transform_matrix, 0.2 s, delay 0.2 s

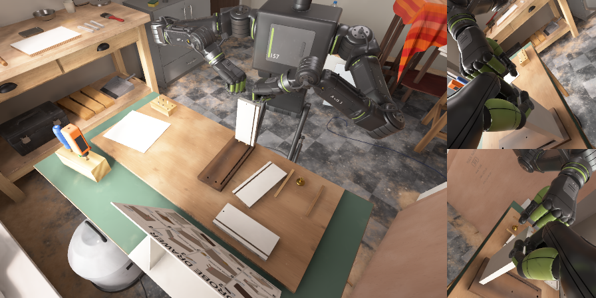R 333 -110 1065, 4 15 -99, 15 98 16, 0, tips 35 65 102, 21 42 63, 5 40 64, -10 37 59, -22 37 55. L 341 -15 1062, -2 -14 -99, 15 98 -14, 0, tips 35 -65 102, 20 -42 64, 5 -40 64, -10 -38 59, -22 -38 55. Base. Camera 1025 149 1594, -61 -27 -74, -42 91 1
right matrix: -0.988 0.151 0.037 0.333 0.155 0.976 0.153 -0.110 -0.013 0.157 -0.988 1.065; gripper: 0.000; thumb: 0.035 0.065 0.102; index: 0.021 0.042 0.063; middle: 0.005 0.040 0.064; ring: -0.010 0.037 0.059; little: -0.022 0.037 0.055
left matrix: -0.989 0.147 -0.016 0.341 0.148 0.979 -0.141 -0.015 -0.005 -0.142 -0.990 1.062; gripper: 0.000; thumb: 0.035 -0.065 0.102; index: 0.020 -0.042 0.064; middle: 0.005 -0.040 0.064; ring: -0.010 -0.038 0.059; little: -0.022 -0.038 0.055
base: 0.000 0.000 0.000

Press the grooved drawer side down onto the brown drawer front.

right matrix: -0.988 0.151 0.037 0.333 0.155 0.976 0.153 -0.108 -0.013 0.157 -0.988 1.065; thumb: 0.035 0.066 0.101; index: 0.021 0.042 0.064
left matrix: -0.989 0.147 -0.016 0.341 0.148 0.979 -0.142 -0.015 -0.005 -0.142 -0.990 1.062; index: 0.021 -0.042 0.064; middle: 0.005 -0.040 0.065; little: -0.021 -0.037 0.055
